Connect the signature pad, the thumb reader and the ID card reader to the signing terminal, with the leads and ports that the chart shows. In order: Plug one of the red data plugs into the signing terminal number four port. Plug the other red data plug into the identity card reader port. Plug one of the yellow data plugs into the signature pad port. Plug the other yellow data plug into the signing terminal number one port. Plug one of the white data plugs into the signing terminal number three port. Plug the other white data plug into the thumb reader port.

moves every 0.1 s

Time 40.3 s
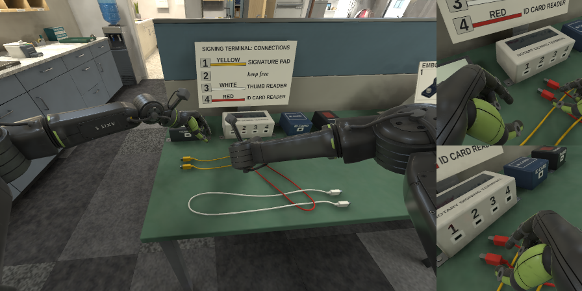C540 R526604375471572563589496546015t515526624i515568625m506544575r490540566l479539559e578539301 L494588373560580489482500402015t515475624i515433625m506456575r490460566l479461559e403549304 E505539

R497510508
R497508506t500505500i500496500
R498506505
R499504504t500505500i500495500
Rt500504500i500495500
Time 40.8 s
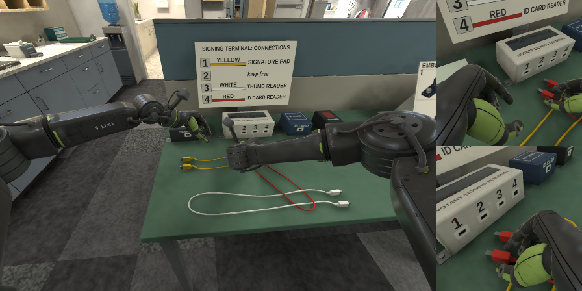C540 R525608379471572563589496546008t516531624i516564625m506544575r490540566l479539559e575543303 L494588373560580489482500402015t515475624i515433625m506456575r490460566l479461559e403549304 E505539

Rt499504500i500495500
Rt499504500i500495500
Rt499505500i500495500
Rt499503500i500498500
Rt500506498i501494498m500500499
